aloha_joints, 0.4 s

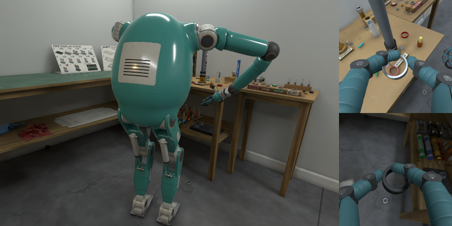R joints 44 84 -78 112 17 17 108, 358 -220 704, 31 78 -54, 95 -26 17, 26, tips 0 -27 145, 12 2 144, -12 29 146. L joints 101 63 -75 111 -98 28 -91, 548 -26 1001, 36 -76 -55, -93 -31 -19, 22, tips 0 26 145, 12 -1 144, -12 -26 146. Torso joints 426. Base. Camera -993 -399 1074, 90 29 -32, 32 -95 3
[1.768, 1.097, -1.317, 1.932, -1.704, 0.495, -1.590, 0.18, 0.000, 0.026, 0.145, 0.012, -0.001, 0.144, -0.012, -0.026, 0.146, 0.775, 1.467, -1.366, 1.949, 0.289, 0.301, 1.889, 0.20, 0.000, -0.027, 0.145, 0.012, 0.002, 0.144, -0.012, 0.029, 0.146, 0.426, 0.000, 0.000, 0.000]

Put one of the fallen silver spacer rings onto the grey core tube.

[1.920, 0.922, -1.264, 1.687, -1.526, 0.625, -1.684, 0.06, 0.000, 0.020, 0.144, 0.012, -0.001, 0.144, -0.012, -0.017, 0.144, 0.774, 1.463, -1.368, 1.944, 0.289, 0.303, 1.889, 0.09, 0.000, -0.020, 0.144, 0.012, 0.002, 0.144, -0.012, 0.019, 0.144, 0.427, 0.000, 0.000, 0.000]
